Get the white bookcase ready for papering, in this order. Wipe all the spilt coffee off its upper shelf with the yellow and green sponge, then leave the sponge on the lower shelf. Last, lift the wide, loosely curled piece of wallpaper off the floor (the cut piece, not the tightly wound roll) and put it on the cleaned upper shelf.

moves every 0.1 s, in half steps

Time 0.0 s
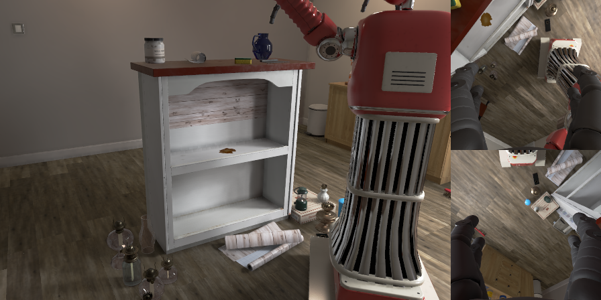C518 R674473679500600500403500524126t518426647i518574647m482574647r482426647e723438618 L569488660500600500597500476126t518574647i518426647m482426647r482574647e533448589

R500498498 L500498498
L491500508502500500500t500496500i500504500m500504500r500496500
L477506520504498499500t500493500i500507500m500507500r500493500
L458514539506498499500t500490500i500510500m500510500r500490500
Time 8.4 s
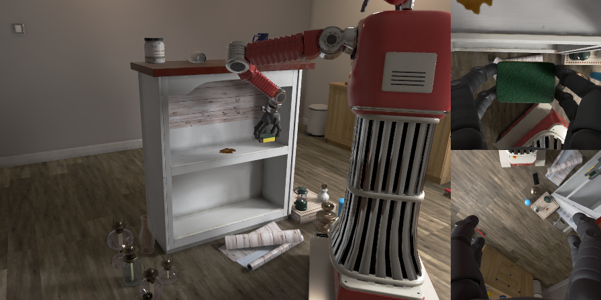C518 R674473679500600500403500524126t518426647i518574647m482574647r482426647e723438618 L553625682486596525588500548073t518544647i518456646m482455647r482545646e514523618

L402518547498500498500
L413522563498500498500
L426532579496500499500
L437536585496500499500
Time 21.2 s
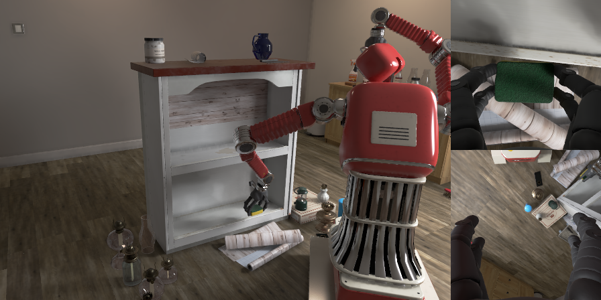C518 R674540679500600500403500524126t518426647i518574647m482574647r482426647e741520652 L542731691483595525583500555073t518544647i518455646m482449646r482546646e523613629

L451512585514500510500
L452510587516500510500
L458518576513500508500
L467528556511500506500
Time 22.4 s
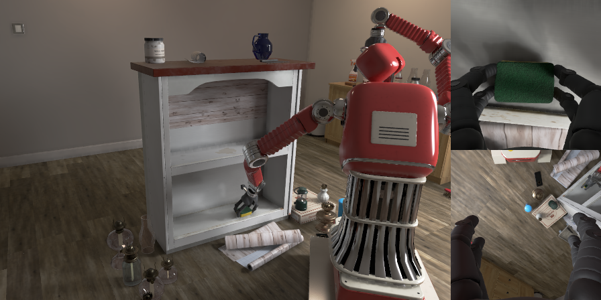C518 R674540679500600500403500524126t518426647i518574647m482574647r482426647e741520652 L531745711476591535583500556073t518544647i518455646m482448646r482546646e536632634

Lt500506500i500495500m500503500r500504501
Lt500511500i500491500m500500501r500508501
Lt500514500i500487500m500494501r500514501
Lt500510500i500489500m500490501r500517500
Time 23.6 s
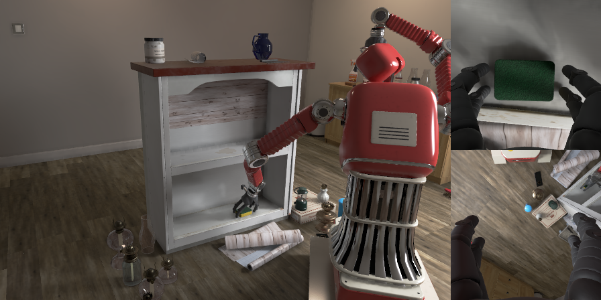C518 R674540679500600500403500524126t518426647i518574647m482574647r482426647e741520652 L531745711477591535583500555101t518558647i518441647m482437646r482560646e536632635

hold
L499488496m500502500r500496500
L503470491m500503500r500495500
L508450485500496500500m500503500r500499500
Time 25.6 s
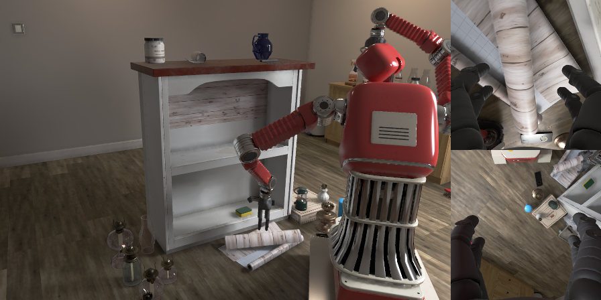C518 R674540679500600500403500524126t518426647i518574647m482574647r482426647e741520652 L553736663496600502506498600101t518558647i518441647m482441646r482558647e525618614

L512508460494478491500
L508504474497486494500
hold
hold
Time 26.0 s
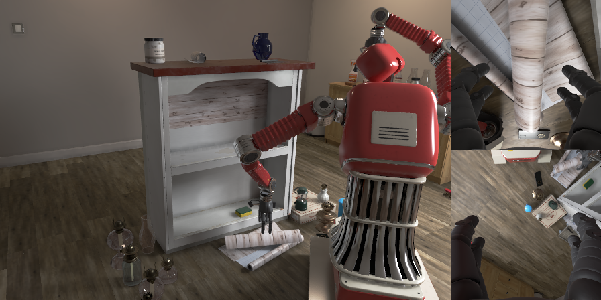C518 R674540679500600500403500524126t518426647i518574647m482574647r482426647e741520652 L554737658500600500497500600101t518558647i518441647m482441646r482558647e525618611

hold
hold
L498514500500498500500
L498530500
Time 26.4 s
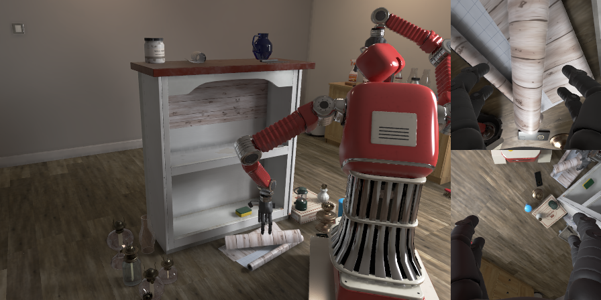C518 R674540679500600500403500524126t518426647i518574647m482574647r482426647e741520652 L554740658500600500497500600101t518558647i518441647m482441646r482558647e525619611

L498548502500498500500
L496560503500496500500
L498562500
L498558500
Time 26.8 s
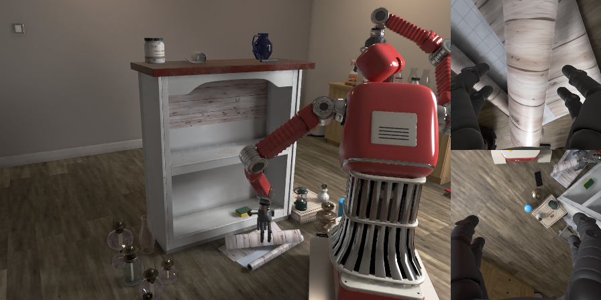C518 R674540679500600500403500524126t518426647i518574647m482574647r482426647e741520652 L554752659500600499495501600101t518558647i518441647m482441646r482558647e532629610

L500552500
L500550500
L500542500
L500534500
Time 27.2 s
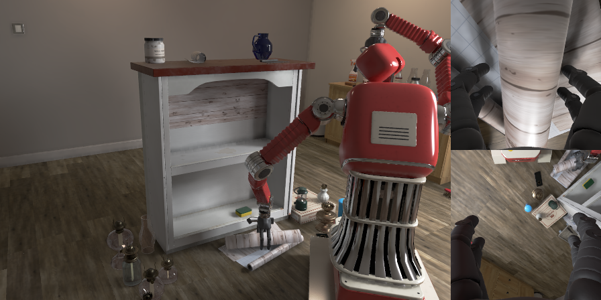C518 R674540679500600500403500524126t518426647i518574647m482574647r482426647e741520652 L554763659500600499495501600101t518558647i518441647m482441646r482558647e538637612

L500520498
L500506500
hold
hold
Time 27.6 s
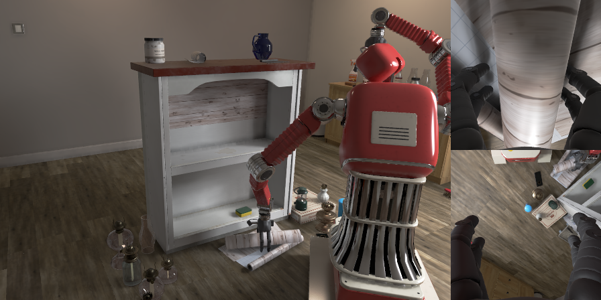C518 R674540679500600500403500524126t518426647i518574647m482574647r482426647e741520652 L554765659500600500495500600101t518558647i518441647m482441646r482558647e540639612

hold
Lt500490501i500507501m500507501r500493501
Lt500489502
Lt500489501i500507501m500507501r500493501
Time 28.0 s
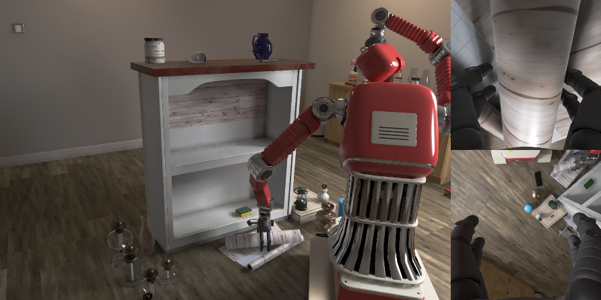C518 R674540679500600500403500524126t518426647i518574647m482574647r482426647e741520652 L554765659500600500495500600087t518549648i518447647m482447647r482553647e540639612

Lt500489501i500507501m500507501r500493501
Lt500489500i500507500m500507500r500493500
Lt500489500i500507500m500507500r500493500
Lt500489499i500507500m500507500r500493500
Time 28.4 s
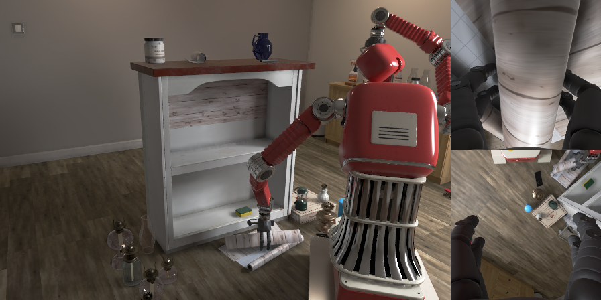C518 R674540679500600500403500524126t518426647i518574647m482574647r482426647e741520652 L554765659500600500495500600066t518537648i518454648m482454647r482545648e540639612

Lt500491499i500507500m500506500r500493500
Lt500492500i500507500m500506500r500494500
Lt500493500i500506500m500505500r500494500
Lt500493500i500505500m500505500r500495500
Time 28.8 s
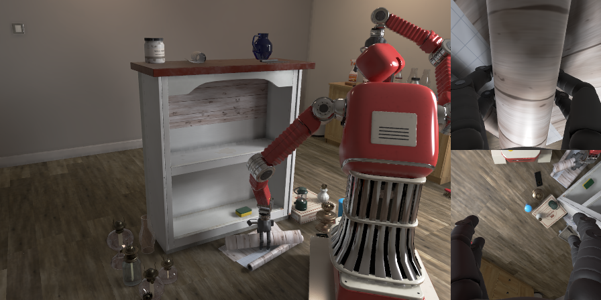C518 R674540679500600500403500524126t518426647i518574647m482574647r482426647e741520652 L554765659500600500495500600049t518527648i518461648m482461647r482538648e540639612

Lt500492499i500505500r500495500
Lt500492499i500505500m500504500r500495500
Lt500492499i500505500m500504500r500495500
L500496500t500493499i500505500r500496500
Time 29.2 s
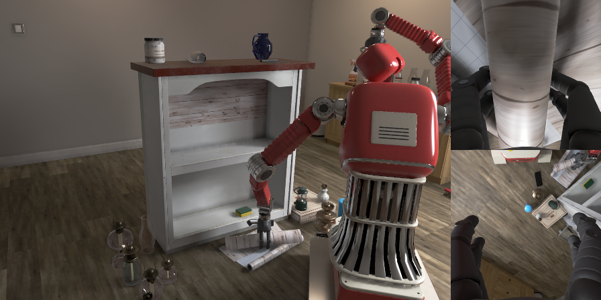C518 R674540679500600500403500524126t518426647i518574647m482574647r482426647e741520652 L554765659500600500495500600035t518517647i518467648m482465647r482533648e540639612

Lt500494500m500504501r500496501
Li500504501m500504501r500496501
L500496500t500498500i500504500m500504501r500495500
Li500505500m500505500r500494500
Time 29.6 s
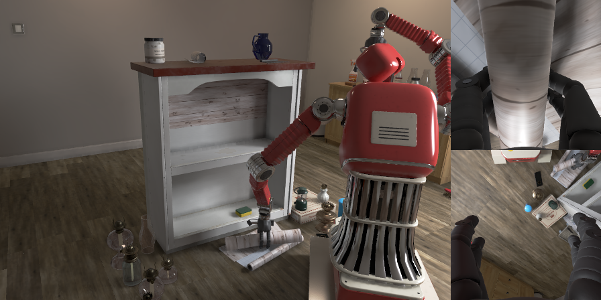C518 R674540679500600500403500524126t518426647i518574647m482574647r482426647e741520652 L554764659500600500495500600026t518513647i518471648m482469648r482528648e540639612

Li500505500m500505500r500494500
L500496500i500505500m500506500r500495500
Li500505500m500505500r500494499
L500494500i500505500m500505500r500494499
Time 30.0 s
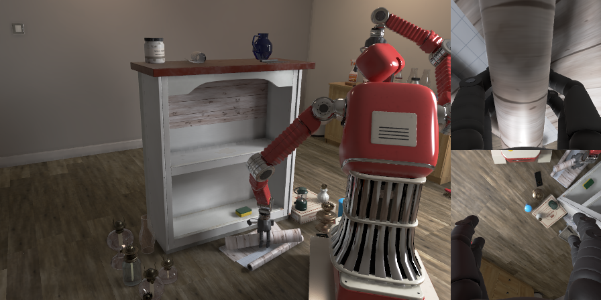C518 R674540679500600500403500524126t518426647i518574647m482574647r482426647e741520652 L554764659500600500495500600021t518513647i518476648m482475648r482522648e540639612

Li500506499m500506499r500494499
Li500506499m500506499r500495499
L500494500i500506499m500506499r500495499
L500488500m500505499r500495499
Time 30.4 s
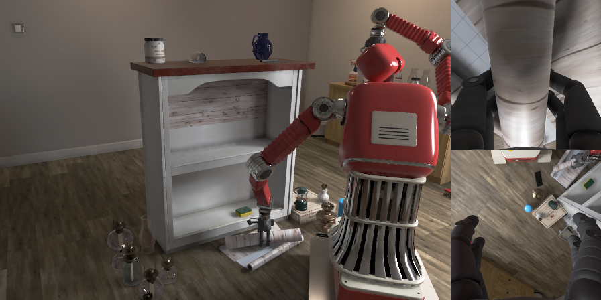C518 R674540679500600500403500524126t518426647i518574647m482574647r482426647e741520652 L554763659500600500495500600018t518514647i518480648m482482647r482516647e540638612

L500480500i500506499m500505499
L500472500m500505500
L500472500i500506499m500504500
L500482498
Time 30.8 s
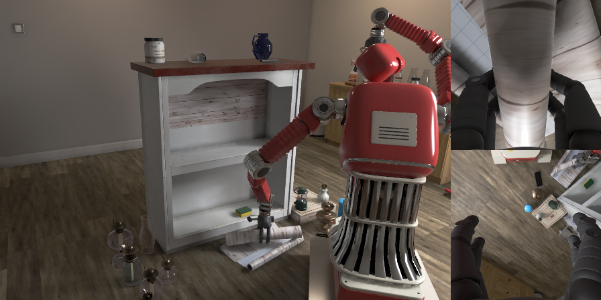C518 R674540679500600500403500524126t518426647i518574647m482574647r482426647e741520652 L554759659500600500495500600015t518514647i518483648m482486647r482513646e537635611

L500492500
hold
hold
Li500503499
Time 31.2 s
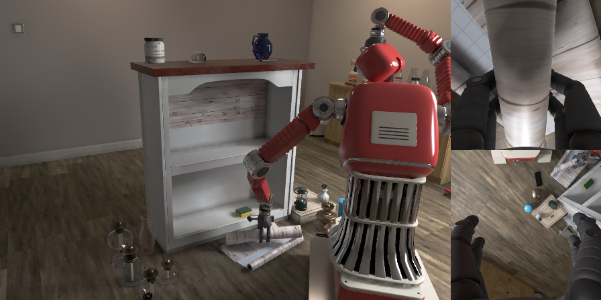C518 R674540679500600500403500524126t518426647i518574647m482574647r482426647e741520652 L554759659500600500495500600014t518514647i518484647m482487647r482513646e536635611

hold
hold
L500498502
hold
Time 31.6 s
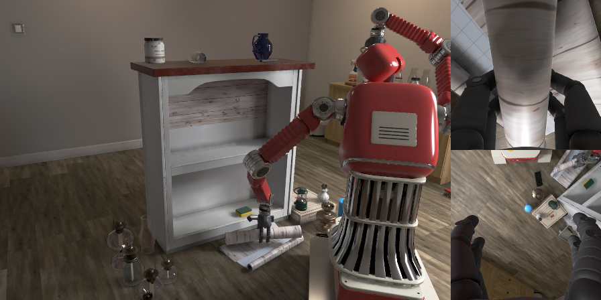C518 R674540679500600500403500524126t518426647i518574647m482574647r482426647e741520652 L554759659500600500495500600013t518514647i518485647m482487647r482513646e536635611

L500498500
hold
L500494500
L500478500500498500500
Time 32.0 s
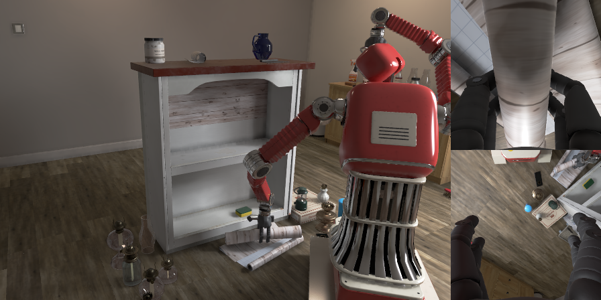C518 R674540679500600500403500524126t518426647i518574647m482574647r482426647e741520652 L554759659500600500495500600013t518514647i518485647m482487647r482513646e536635611

L500456500500496500500
L498436500500494500500e465454498
L498424500500492500500e459442499
L494412501500490500500e456432501
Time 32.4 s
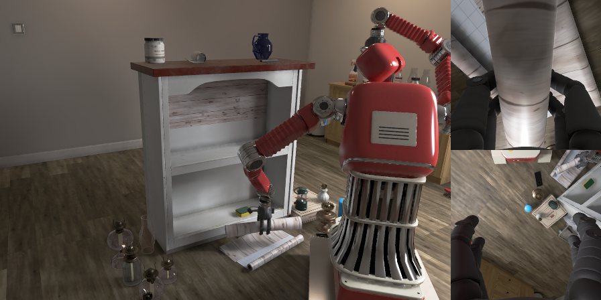C518 R674540679500600500403500524126t518426647i518574647m482574647r482426647e741520652 L553745659500600500490500599013t518514647i518485647m482487647r482513646e530626610

L489406498500490500500
L482398501500488500500
L476396500500486500500
L476404502500486500500e466408514
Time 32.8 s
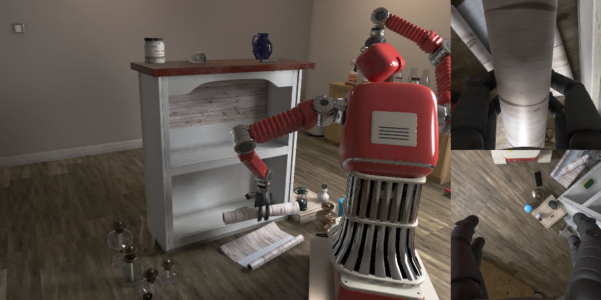C518 R674540679500600500403500524126t518426647i518574647m482574647r482426647e741520652 L549724659500600500481500598013t518514647i518485647m482487647r482513646e520607612

L478412502498488500500e479432485
L474410502498488502500e488444462
L469406499498486502500e493450446
L468398501500486502500
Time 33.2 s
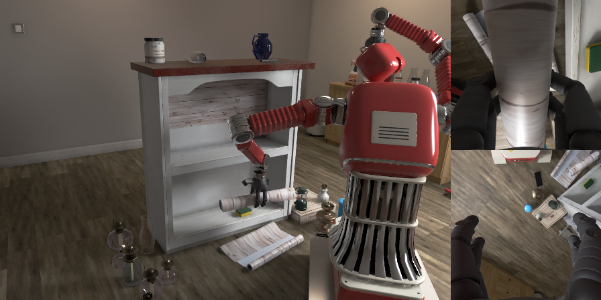C518 R674540679500600500403500524126t518426647i518574647m482574647r482426647e741519652 L545707659499600499472500596013t518514647i518485647m482487647r482513646e517594605

L466396502500484502500
L464388502500484502500
L466388502501486504500e520496424
L472388501503488504500
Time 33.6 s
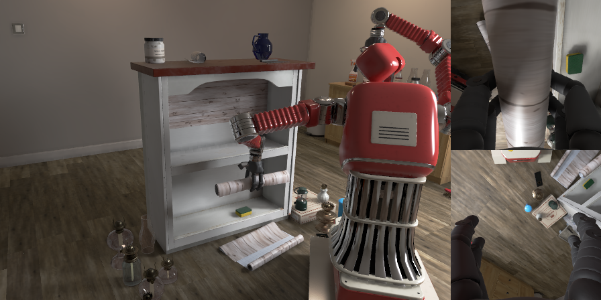C518 R674540679500600500403500524126t518426647i518574647m482574647r482426647e741520652 L537682660497600500461499592013t518514647i518485647m482487647r482513646e519588590

L476386500507488503500e527508429
L480386499509490505500e528516439
L486384498511492506500e525506445
L489382498515496508500
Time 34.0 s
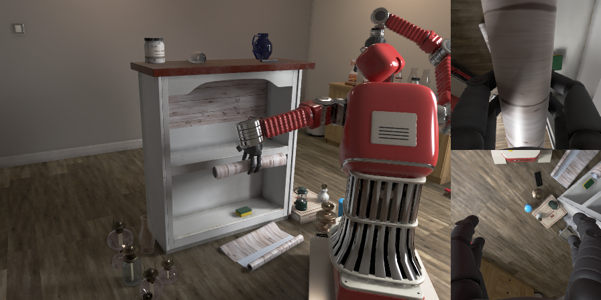C518 R674540679500600500403500524126t518426647i518574647m482574647r482426647e741520652 L533658660493600507456491589013t518514647i518485647m482487647r482513646e525590577

L494384499518498509500
L495390505518500509500
L486402527518500509500
L472422551513500508500
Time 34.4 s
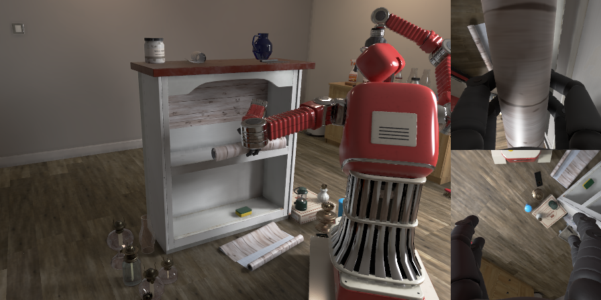C518 R674540679500600500403500524126t518426647i518574647m482574647r482426647e741520652 L531637664486597519457476587013t518514647i518485647m482487647r482513646e528589571

L458456578509500503500
L452484589e459484584
L449496596e462486587
L450498591e470488586
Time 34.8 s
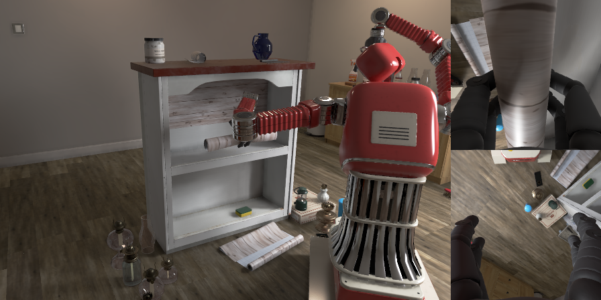C518 R674540679500600500403500524126t518426647i518574647m482574647r482426647e741519652 L521633682486597521457475587013t518514647i518485647m482487647r482513646e520586587

L449498594e475488591
L450496591
L450498591
L452508587498500500500
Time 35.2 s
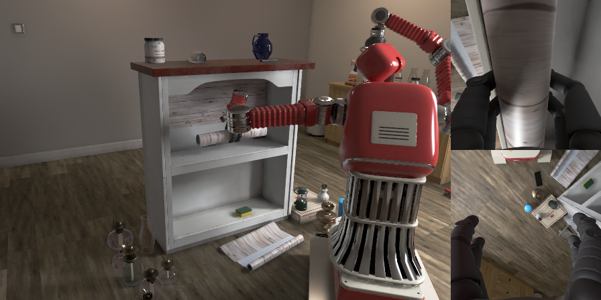C518 R674540679500600500403500524126t518426647i518574647m482574647r482426647e741520652 L510634702486597521457476587013t518514647i518485647m482487647r482513646e515584606

L460522574489500498500
L470534554483500493500
L483546529480498489500
L494550511478498489500
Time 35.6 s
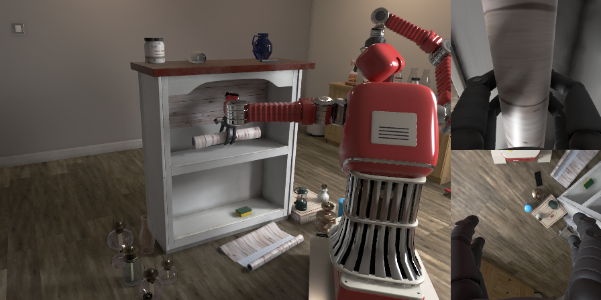C518 R674540679500600500403500524126t518426647i518574647m482574647r482426647e741520652 L505642711493599508455490589013t518514647i518485647m482487647r482513646e515581624

L498546500480500491500
L500534500485500492500
L500516498
L500502500498500498500
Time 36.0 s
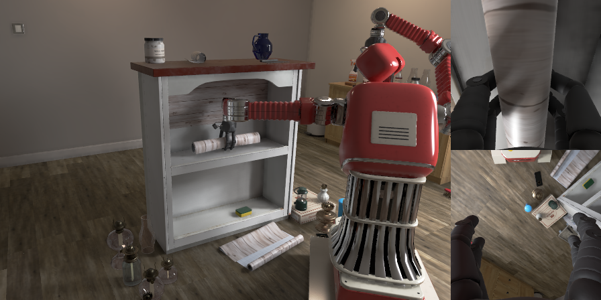C518 R674540679500600500403500524126t518426647i518574647m482574647r482426647e741520652 L505649712497600499455500589013t518514647i518485647m482487647r482513646e516580631

L500498498
hold
hold
Lm500500499
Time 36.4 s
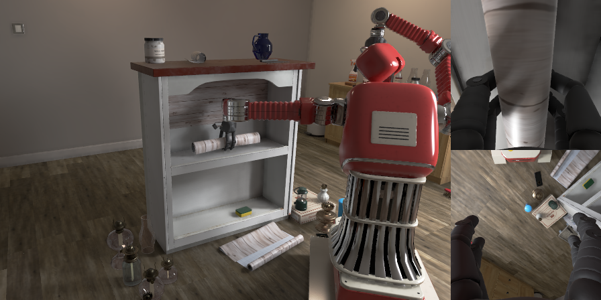C518 R674540679500600500403500524126t518426647i518574647m482574647r482426647e741520652 L505649711497600498455500589013t518514647i518485647m482487647r482513646e516580631

hold
hold
hold
Lt500502499i500499499m500497500r500503500
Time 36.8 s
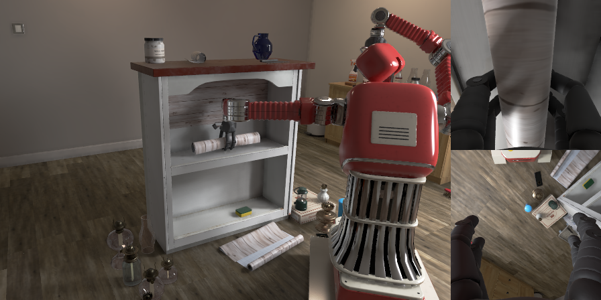C518 R674540679500600500403500524126t518426647i518574647m482574647r482426647e741520652 L505649711497600498455500589013t518514647i518485647m482487646r482513646e516580631

Lt500506499i500495499m500492500r500507500
Lt500511499i500491499m500490500r500510500
Lt500515499i500486499m500489500r500511500
Lt500513500i500486500m500489500r500512500
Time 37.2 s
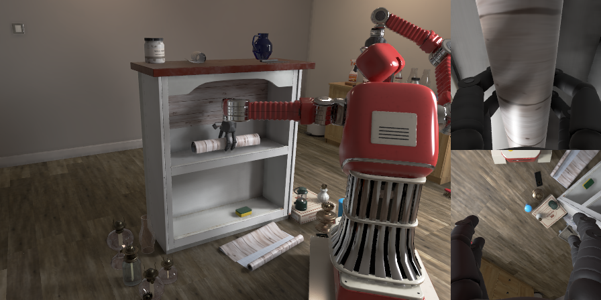C518 R674540679500600500403500524126t518426647i518574647m482574647r482426647e741520652 L505649711497600498455500589037t518527646i518475646m482477646r482523647e516580631

Lt500510500i500486500m500488500r500513500
Lt500508501i500487500m500488501r500513500
Lt500509500i500490500m500488500r500514499
Lt500510500i500491500m500488500r500512500
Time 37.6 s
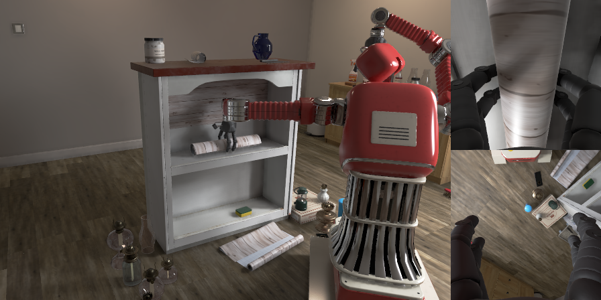C518 R674540679500600500403500524126t518426647i518574647m482574647r482426647e741520652 L505649711497600498455500589062t518538646i518460646m482463647r482538646e516580631

Lt500511500i500491501m500488500r500511500
Lt500511500i500490500m500488500r500511500
Lt500511500i500489500m500488500r500511500
Lt500511500i500488500m500488500r500512500
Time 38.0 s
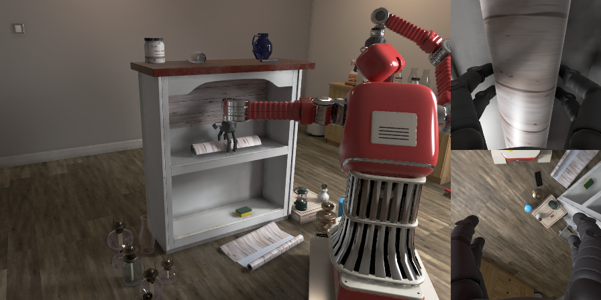C518 R674540679500600500403500524126t518426647i518574647m482574647r482426647e741520652 L505649711497600498455500589087t518552646i518449647m482449647r482551647e516580631

Lt500510500i500489500m500489500r500510500
Li500493500r500507500
hold
hold
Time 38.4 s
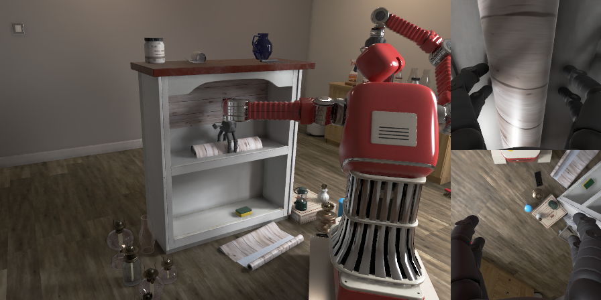C518 R674540679500600500403500524126t518426647i518574647m482574647r482426647e741520652 L505649711497600498455500589103t518560647i518440647m482440647r482560647e516580631

hold
hold
hold
hold
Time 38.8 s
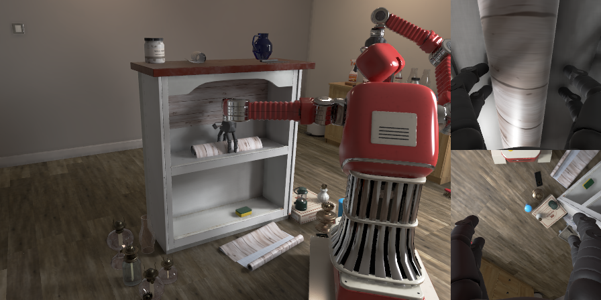C518 R674540679500600500403500524126t518426647i518574647m482574647r482426647e741520652 L505649711497600498455500589103t518560646i518440647m482440647r482560647e516580631

hold
L500486498505500503500
L501472496511500506500
L501454494520500511500
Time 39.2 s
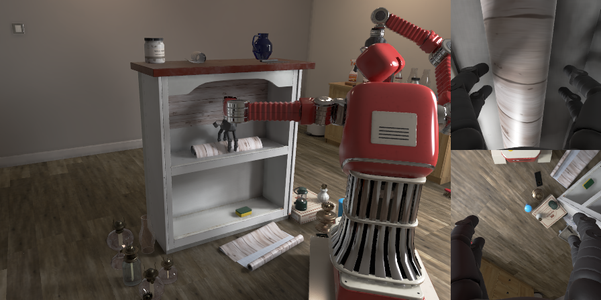C518 R674540679500600500403500524126t518426647i518574647m482574647r482426647e741520652 L505646711494600504455494589103t518560646i518440647m482440647r482560647e515580629

L503442491527500514500
L512442476526502512500
L523452458522502509500
L534468436513500506500
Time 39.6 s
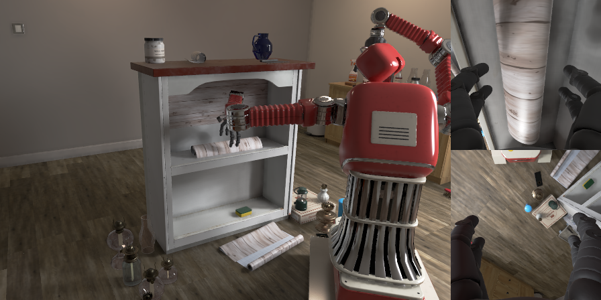C518 R674540679500600500403500524126t518426647i518574647m482574647r482426647e741520652 L508635706486597521457475587104t518560646i518440647m482440647r482560647e515584614

L543480418
L547488407
L548488409e517512418
L548488411e519504422
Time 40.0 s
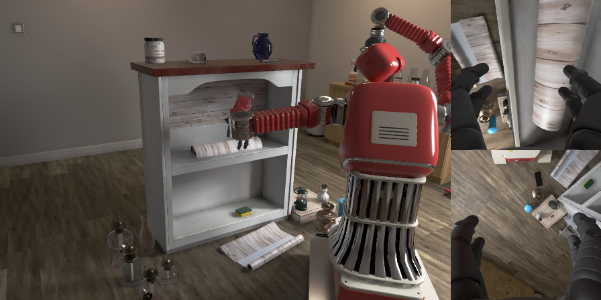C518 R674540679500600500403500524126t518426647i518574647m482574647r482426647e741520652 L518632687484596522457473586104t518560646i518440647m482440647r482560647e518588595

L548488409
L547490407
L544492414
L539490427
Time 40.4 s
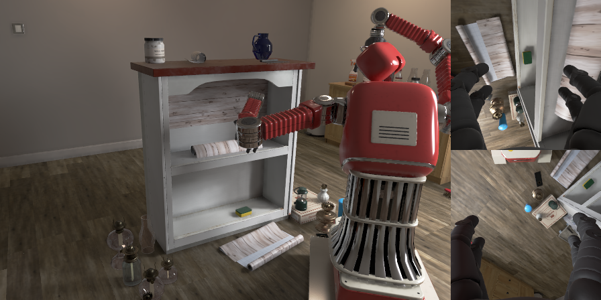C518 R674540679500600500403500524126t518426647i518574647m482574647r482426647e741519652 L528631669485596522457474586104t518560646i518440647m482440647r482560647e524590578

L529490444
L515496471
L507498491
L500498498
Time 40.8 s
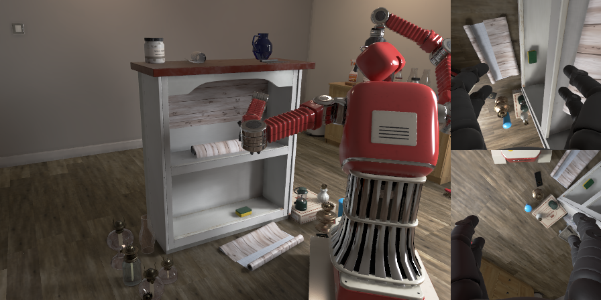C518 R674540679500600500403500524126t518426647i518574647m482574647r482426647e741519652 L531630663485596522457474587104t518560646i518440647m482440647r482560647e528591571

hold
hold
hold
hold
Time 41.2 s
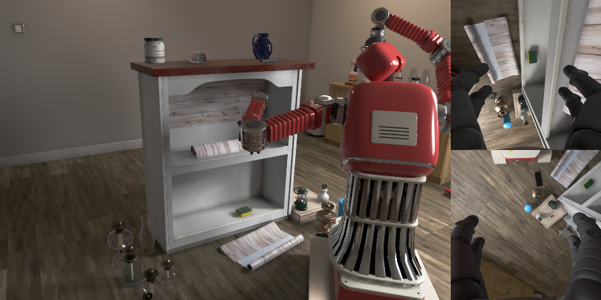C518 R674540679500600500403500524126t518426647i518574647m482574647r482426647e741519652 L531630663485597521457474587104t518560646i518440647m482440647r482560647e528591571

hold
hold
hold
hold
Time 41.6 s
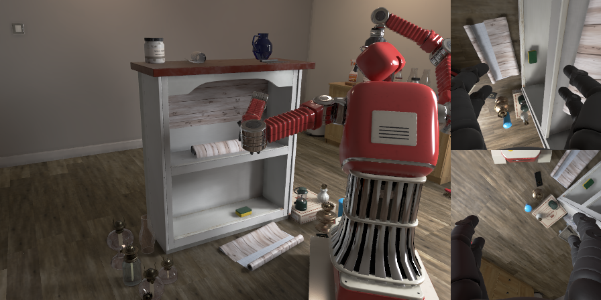C518 R674540679500600500403500524126t518426647i518574647m482574647r482426647e741519652 L531630663485597521457474587104t518560646i518440647m482440647r482560647e528591571

hold
hold
hold
hold
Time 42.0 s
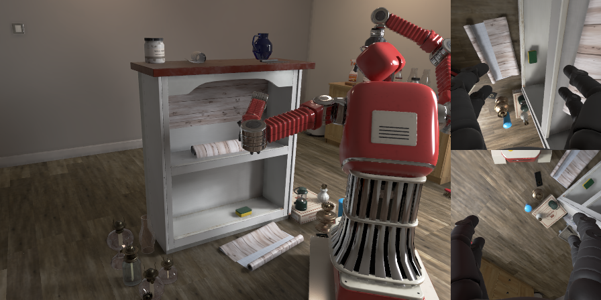C518 R674540679500600500403500524126t518426647i518574647m482574647r482426647e741519652 L531630663485597521457474587104t518560646i518440647m482440647r482560647e528591571

done
